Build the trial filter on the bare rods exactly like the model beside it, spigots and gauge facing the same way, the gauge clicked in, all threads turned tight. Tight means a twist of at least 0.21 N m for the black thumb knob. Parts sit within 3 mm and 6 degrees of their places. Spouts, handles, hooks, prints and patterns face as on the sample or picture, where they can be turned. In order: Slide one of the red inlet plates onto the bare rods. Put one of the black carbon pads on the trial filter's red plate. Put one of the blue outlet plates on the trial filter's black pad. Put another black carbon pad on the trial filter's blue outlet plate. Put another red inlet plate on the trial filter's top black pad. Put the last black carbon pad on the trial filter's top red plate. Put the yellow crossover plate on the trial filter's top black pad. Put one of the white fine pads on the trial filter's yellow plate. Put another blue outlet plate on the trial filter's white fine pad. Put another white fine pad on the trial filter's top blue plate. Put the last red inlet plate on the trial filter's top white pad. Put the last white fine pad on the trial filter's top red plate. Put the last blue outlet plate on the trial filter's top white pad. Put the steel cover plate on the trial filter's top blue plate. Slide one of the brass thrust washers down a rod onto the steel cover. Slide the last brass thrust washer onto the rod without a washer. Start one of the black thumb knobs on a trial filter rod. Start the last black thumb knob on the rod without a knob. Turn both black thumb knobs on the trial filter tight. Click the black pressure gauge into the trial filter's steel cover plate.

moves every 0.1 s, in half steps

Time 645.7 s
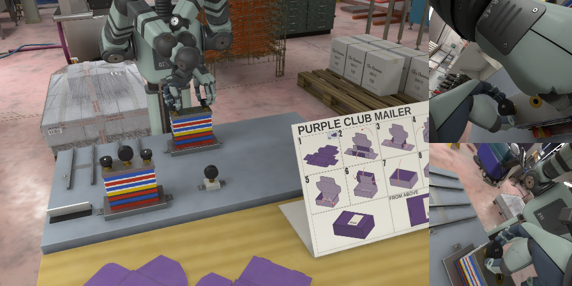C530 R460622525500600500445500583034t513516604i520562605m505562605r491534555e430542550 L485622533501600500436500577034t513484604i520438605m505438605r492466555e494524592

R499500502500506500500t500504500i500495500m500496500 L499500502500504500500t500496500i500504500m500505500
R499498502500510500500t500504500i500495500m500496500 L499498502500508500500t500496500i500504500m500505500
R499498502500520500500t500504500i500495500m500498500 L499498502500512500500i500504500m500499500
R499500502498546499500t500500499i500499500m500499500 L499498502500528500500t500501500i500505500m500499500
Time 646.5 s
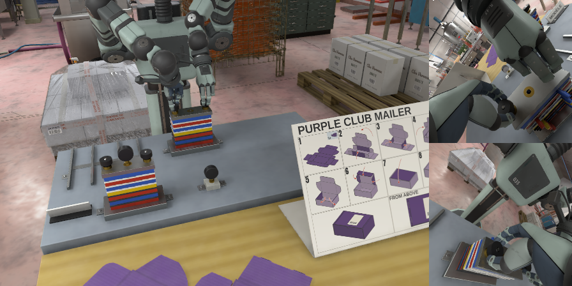C530 R460622525500600500524500597024t513521604i520558605m505559605r491534553e406541541 L485622533500600501483499599026t513481604i520443605m505441605r492466553e512523595

R501498502500612500500m499491497r500500498e390500497 L501500502500580500500t501490498m500505499r500500498
R501498502500612500500t501513497i498492498r500500498 L501500502500584500500t501489497i499503499r500500498
R500498500500612500500m500492498r500500498 L502500501500588500500i499504499r500500498
R502498501500612500500r500500498 L504500501500596500500t501487497m500506498r500500498
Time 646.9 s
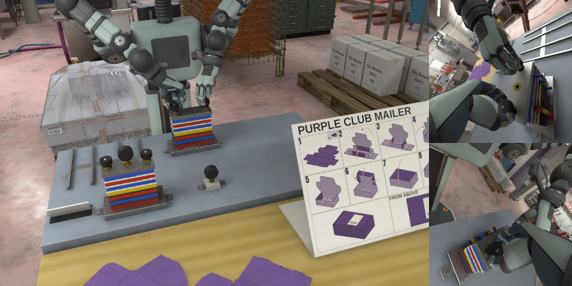C530 R460622525499600501589500546024t513521604i520557605m505558605r491534551e385540544 L484622533500600501544499590025t514480604i520443605m505442605r492466551e535531597

R500498500498614499500 L502500501501602498500t500486497i499505499m500507498r500500498
R501500498498610499500t500514496r500501498e481476530 L502500501499608498500t500485497i499506499r500500498
R501500498500606500500 L502500501498612499500t499485496r500499498
R501500498500600500500 L502502501500614500500
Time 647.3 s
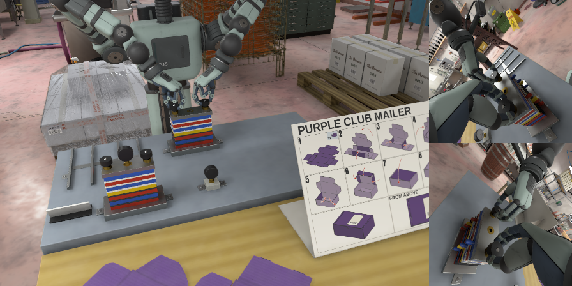C530 R460622525499600501594501465024t513521604i520557605m505558605r491535549e380534551 L485621533500600500595500530025t514479604i520443605m505442605r492466548e542539592

R500500500500594500500r500501498 L502502501501614498500
R498500499500588500500 L500500500501612498500
R498500499500584500500 L498500499501614498500t499487497m500509497r500499499
R498500499500580500500 L498500501501614498500
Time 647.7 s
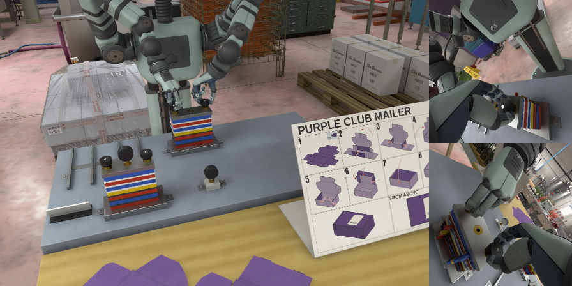C530 R460622525499600501551501414024t513521604i520557605m505558605r491536547e399525561 L485622533499600500585501447025t514479604i520442605m505441606r492465548e528541578

R498500499500576500500 L498500501501614496500
R496500501500574500500 L496500501499614496500
R496500501499572498500 L496498501499612498500t500488497m499508498
R497500503498556499500 L496498501501588498500t501486496m499508497
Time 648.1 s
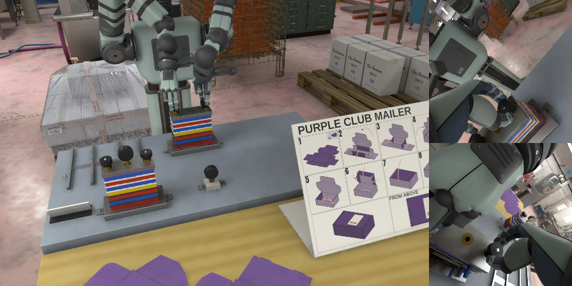C530 R460622525500600500498500400024t513520604i520556605m505557605r491536547e418524569 L485622533499600500515500401025t513479604i519443605m505441605r492464547e503541571

R497500503500528500500 L495498503501542498500t501488497i500505499m500507498
Lt500490497i500504499m500506498
Lt499491498m500505498
hold
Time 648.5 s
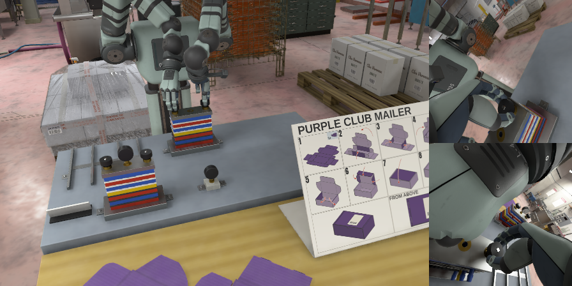C530 R460622525500600500485500401024t513520604i520557605m505558605r491536547e421524570 L485622533500600501496501400025t513480604i520443605m505442605r492464547e497541571

Li499503499
Rt499511497i500495499m500495498 Lt499492498m500504499
R497500503500498500500t500504499i500498499m500498499 Lt500497500i500501500m500501500
Rt500499500i500501500m500501500 L498498501500496500500t500501500i501500500m500499500
R498500501500496500500 L498498501500494500500i500499500
R498500501500494500500t500499500i499501500m500501500 L498498501500494500500t500501500i500499500m500499500
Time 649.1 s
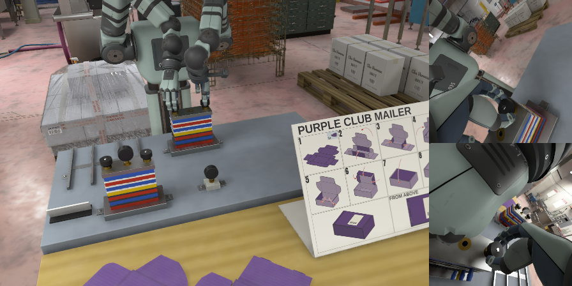C530 R460622525500600500487500401027t513519604i520558605m505559605r491536547e421524570 L485622533500600501499501400028t514482605i520442605m505440605r492464547e498541570

R498500501500492500500t500499500 L498498501500486500500t500501500i500499500m500499500
R498500501500482500500t499497500i500503500m500503500 L499500502500470500500t500503500i500497500m500497500
R498500501500460500500t499494500i500506500m500505500r500499502e457496475 L499500504500436500500t500504500i500494500m500496500r500501502
R499498502501440498500t498494500i500506500r500498505 L499500504500404500500t499503500m500496500r500502505
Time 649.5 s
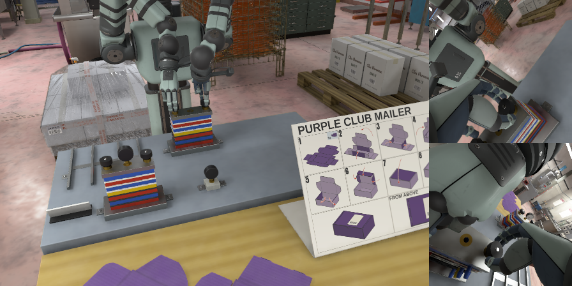C530 R460622525499600500504500400033t513516604i520561605m505562605r491536547e416523568 L485622533500600501525500403033t513484605i520439605m505438605r492464547e506542571

R501498502501430498500t499497500r500498505 L501500502500390500500r500502506
R499498502500426500500t499500500i500501500r500499505 L501500502500390500500r500501505e611502541
R499498502500422500500t500501500r500500504 L499498502500388500500r500500504
R499498502500418500500 L499498502500388500500
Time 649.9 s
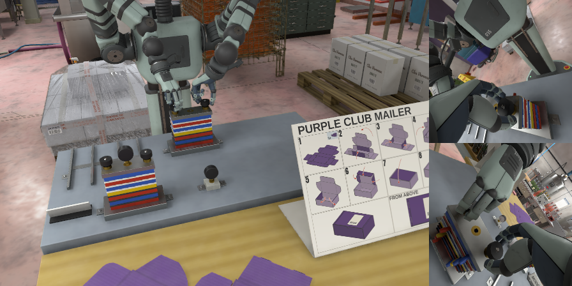C530 R460622525500600501557501418039t512513604i520565605m505564605r491534553e396526559 L485622533501600501590500456038t513486605i520435605m505435605r492466554e530541579

R498498501500414500500r500500502 L498500501500388500500
R498498501500408500500 L498500501498386499500
R498498501498402499500 L498498501498388499500
R498498501498394499500 L498496499500390500500
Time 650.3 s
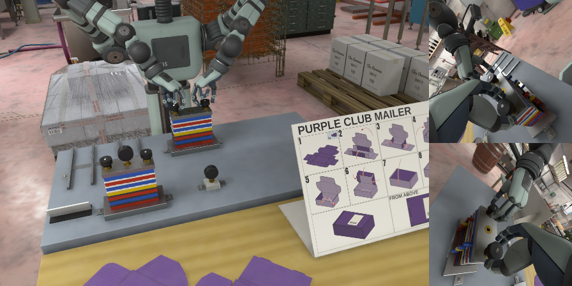C530 R460622525500600501596501473038t512514604i520565605m505564605r491534555e379535550 L485622533501600501592499539038t513486605i520435605m505435605r492466555e542539593

R498500501498390499500 L498498499500392500500
R498500499500388500500 L498500499498398499500
R499500502500388500500 L498498499498404501500
R499500502500386500500 L500496500498408501500
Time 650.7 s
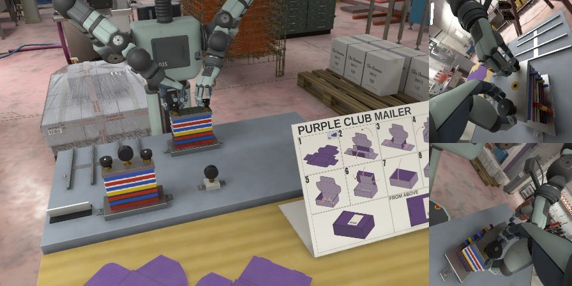C530 R460622524500600500584500554038t512514604i520565605m505564605r491534555e386540543 L485622533501600501538499593038t513486605i520435605m505435605r492466555e533530597

R499498504500386500500 L498496501500416500500e401464483
R499498504500388500500 L497498503500420500500
R499500504499388502500 L498498501499422502500
R499500504499388502500 L498498501498424501500
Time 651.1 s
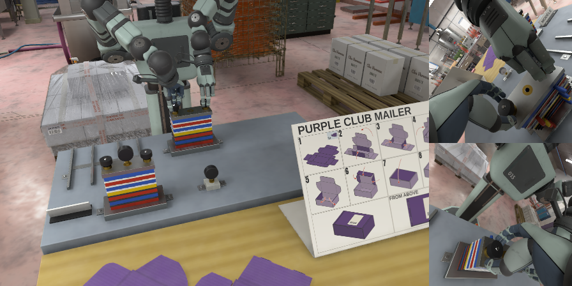C530 R460622524500600500513500599038t512514604i520565605m505564605r491534555e410542542 L485622533501600501477499597038t513486605i520435605m505435605r492466555e510524594

R499498504500388500500 L499498504499428502500
R499498504500398500500 L499498504499434502500
R499498504499436502500 L499500502500460500500
L498500501500486500500
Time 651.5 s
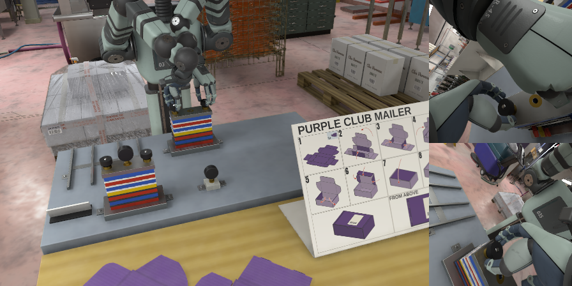C530 R460622525500600500445500584038t512514604i520565605m505564605r491534555e430542551 L485622533500600501437500577038t513486605i520435605m505435605r492466555e496524591

R500498500500498500500
L498500501
R499500502
R499500504
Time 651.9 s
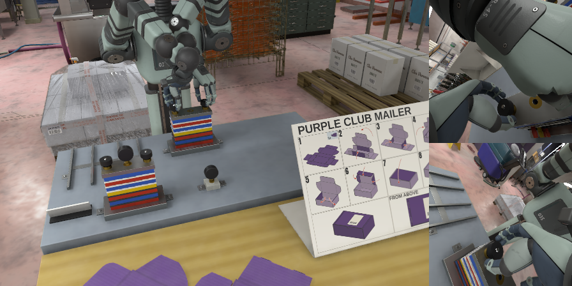C530 R460622524500600501444499583038t512514604i520565605m505564605r491534555e430542551 L485622533500600501436500577038t513486605i520435605m505435605r492466555e495524591

hold
R499498502500502500500t500503500i500497500m500497500 L499498502500502500500t500496500i500503500m500504500
R499498502500504500500t500505500i500496500m500495500 Lt500495500i500505500m500505500
R499500502500504500500i500496500m500495500 L499498502500502500500t500495500m500505500
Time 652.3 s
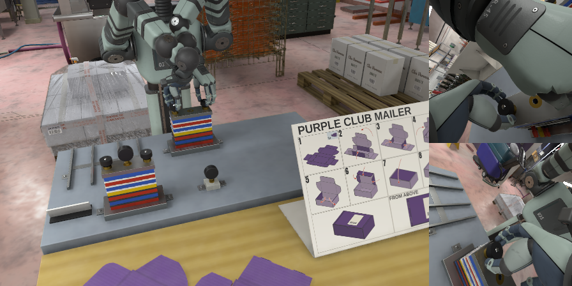C530 R460622525500600501445499584034t513516604i520562605m505562605r491534555e430542550 L485622533500600501436500577033t513483605i520438605m505438605r492466555e496524591

R499500502500504500500t500504500i500496500m500495500 L499498502500504500500t500495500i500505500m500505500
R499498502500510500500t500504500i500496500m500495500 L499500502500506500500t500496500i500505500m500501500
R499498502498520499500i500496500m501500500 L499500502500512500500t500501500i500505500
R499500502499544498500t500499500i500501500m500499499 L499500502500528500500t500497499i499501500m500503499
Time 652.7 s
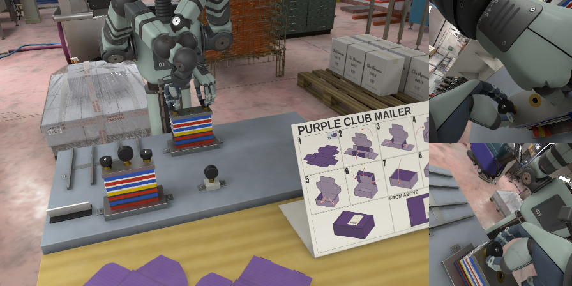C530 R460622525500600500453500588027t512519604i520559605m505559606r491534555e427542549 L485622533500600501441499581028t513481605i521442606m505439606r492466555e497524591

R499500502501580498500t501505499i500498499m500496498 L499500502500552500500t500490498i499503499m500506498r500500499
R499500502500604500500t501510498i499495499m499492498r500500498 L499500502500566500500t501487497i499504499m500507498r500500497
R499498502500612500500m500493498 L501500502500572500500
R499498502500612500500t501510498i499494499m500493498r500500497e380500482 L501500502500576500500i499504499
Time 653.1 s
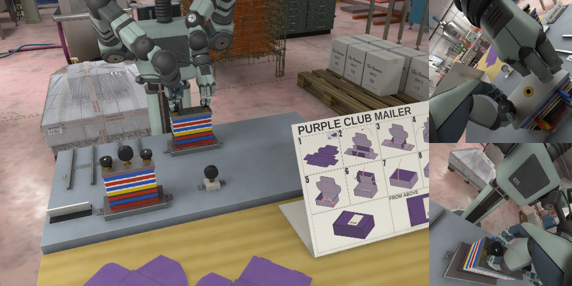C530 R460622525500600500523500597025t513521604i520558605m505559605r491534554e407541542 L485622533500600501483499599026t513480604i520442605m505441605r492466553e513524594

R500500500500612500500t501512497m500492498 L502500501498578499500r500500498
R500500500500612500500t500513497i499494499r500500498 L502500501500584500500r500500498e614544508
R500498500500612500500m499491497r500500498 L502502501501590498500t500486497i500505499m500506498r500500498
R502500501500612500500r500500498 L502502501500594500500t500485496i500506499m500507498r500500498
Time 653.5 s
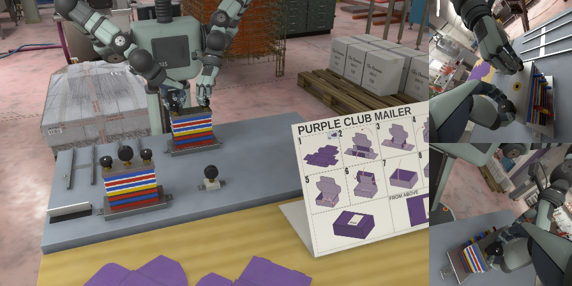C530 R460622525499600501589500546025t513521604i520558605m505559605r491534551e384541543 L484622533500600501545499589026t514480605i520443605m505441605r492466551e536532597

R500500500498614499500r500501498 L502500501500602500500t500483496m500508498r500500498
R500500500498610499500 L502502499500608500500r500499498
R500500500500604500500t500513496m500492497r500501498 L502502499500610500500i499506498
R501500498500600500500 L502502501501614498500t499484495r500499499
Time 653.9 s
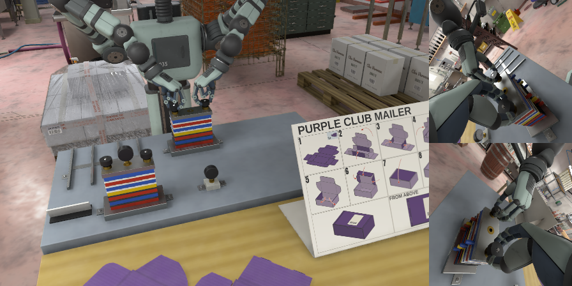C530 R460622525499600501593501464025t513521604i519558605m505558605r491535549e380535550 L485622533500600501595500530025t514479605i521442605m505441606r492465548e542540592

R499500498500594500500 L500502500501614498500
R498500499500588500500r500501499 L500500500501614498500
R498500499500584500500 L500500500501614498500t498485496i499507498r500499499
R498500501500580500500 L498500501501614498500
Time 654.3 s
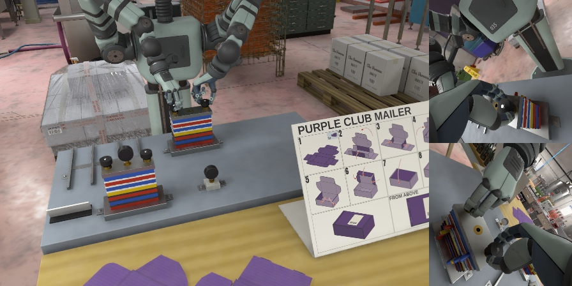C530 R460622525499600501551501414025t513521604i520558605m505558605r491536548e399525560 L485622533500600500585500447025t513479604i521442605m505440606r492464548e528541578

R498500501500576500500 L496500501501614498500
R498500501500574500500e583502529 L496498501501614496500
R498500501500574500500 L496498501501616496500
R498500501501556498500 L493498502501588496500
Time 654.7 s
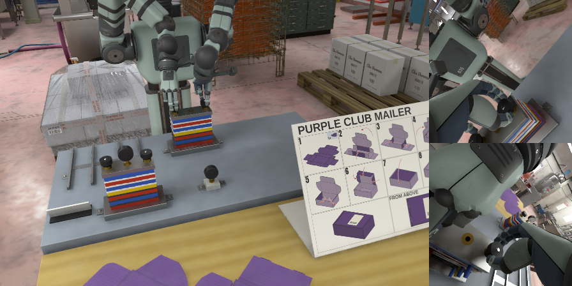C530 R460622525499600501497501400025t513520604i520557605m505558605r491536547e417524567 L485622533499600500515500401025t512479604i521443605m505441606r492464547e503541570

R497500503499526498500 L495498503501542496500
hold
hold
R497500503502498501500t499510498i500496499m500495499 Lt501490498i499504500m500506498
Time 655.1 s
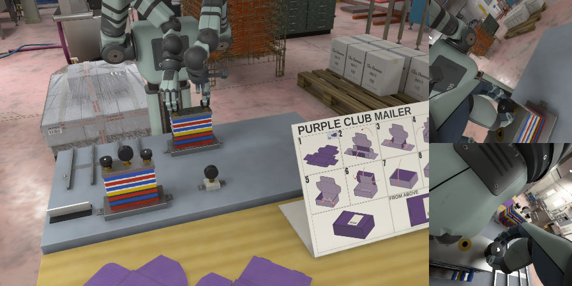C530 R460622525500600500485500401025t513520604i520557605m505558605r491536547e420525569 L485622533500600501496501400025t512479604i521443605m505441606r492464547e497541570

R498500501502496501500t500503500i500499500m500498500 L497498503500496500500t500497500i500501500m500502500
R498500501500496500500t500499500i500501500m500501500 L497498503500494500500t500501500i500499500m500499500
R497500503500496500500 L497498503498494499500
R497500503500492500500i500501500 L497498503498486499500i500499500m500499500
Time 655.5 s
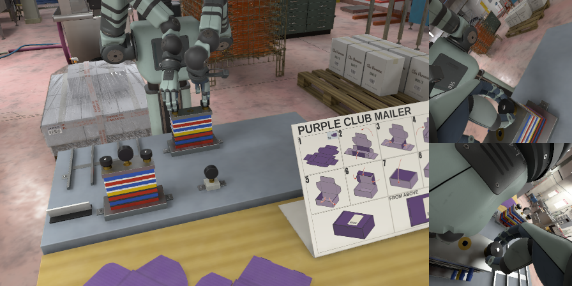C530 R460622525500600500488500401028t514519604i520559605m505559605r491536547e420525568 L485622533500600500500500400028t512482605i521442605m506440606r492464547e498541571

R498500501500482500500t499499500i500501500m500501500 L497500503500470500500t500500499i500499500m500499500
R499500502500460500500t499497500i500503500m500503500 L499500502500436500500t500502500i500497500m500497500
R499500502500438500500t499495500i499505500m500505500 L501500502500404500500t500505500i500494500m500495500r500501502
R499498502500430500500i499503500m500504500 L501500502499392502500t500504500i499494500r500501504
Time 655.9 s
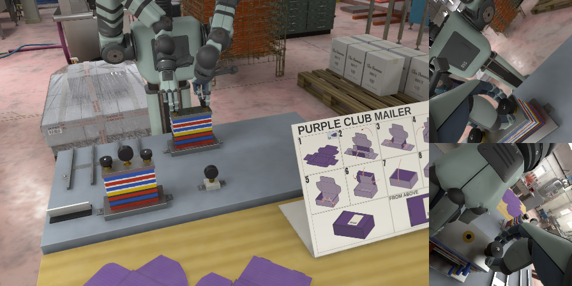C530 R460622525499600501517501401033t513516604i520562605m505562605r491536547e411524565 L485622533501600500545500410033t512484604i521439605m506437606r492464547e512541572

R499498502500426500500t499498500i500503500r500499502 L499500502499388502500r500501504
R499498502501422498500r500499504 L499498502500386500500i499499500m500500499r500501505
R498498501501418498500r500499505 L499498502500388500500r500501504e591500558
R498498501498414499500r500499505 L498498501500388500500r500501504
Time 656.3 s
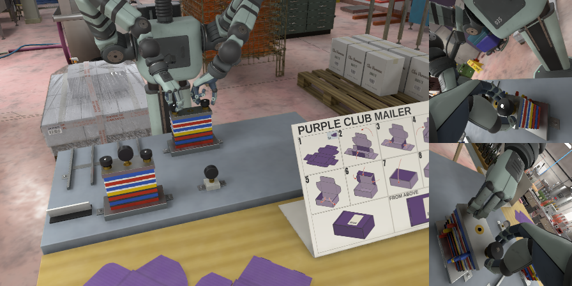C530 R460622525500600501569501427038t513514604i520565605m505564605r491535551e390528556 L485622533501600501597500475038t512486604i520435605m506435605r492466553e534541583

R498498501498408499500r500499504 L498500501500388500500
R498498499500402500500m500501500 L498498501498388499500
R498498499500394500500e472546459 L498498499498388499500
R498500501498390499500 L498498499499392502500
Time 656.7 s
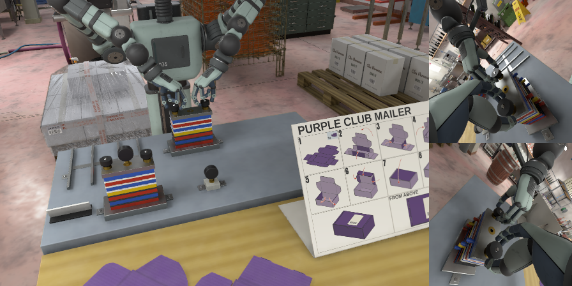C530 R460622525499600501600501493038t512514604i520565605m505565605r491534555e378538547 L485622533501600501582498557038t512486604i520435605m506436605r492466555e542537595

R499500502498388499500 L498498499499398502500
R499500502498388499500 L500498500498404499500
R499500502500388500500 L498498499498410499500
R499498504500388500500 L498498501499416502500
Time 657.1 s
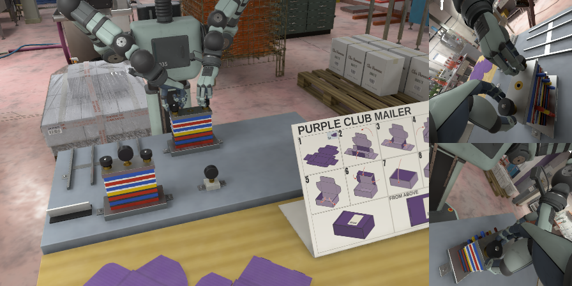C530 R460622524500600500571500571038t512514604i520565605m505565605r491534555e391541541 L485622533501600501522499598038t512486604i520435605m506436605r492466555e527527596

R499498504499386502500 L498498501499418502500
R499498504499386502500 L498498501500422500500
R499500504500386500500 L497498503500424500500
R499500504500388500500 L499498504499428502500
